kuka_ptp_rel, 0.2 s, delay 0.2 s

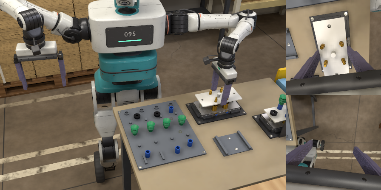R joints -11 127 29 106 -51 93 -150, 370 -348 256, 0 0 -100, 0 -100 0, 128. L joints 109 85 -102 126 -85 95 -41, 332 368 76, 0 0 -100, -99 -13 0, 83. Torso joints 341. Base. Camera 1365 -159 991, -76 14 -64, 17 99 1

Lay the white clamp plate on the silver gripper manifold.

L: PTP_REL {A1 -0.58, A2 0.14, A3 -0.29, A4 0.18, A5 -0.57, A6 -0.65, A7 0.00}
L: GRIP(73.2)
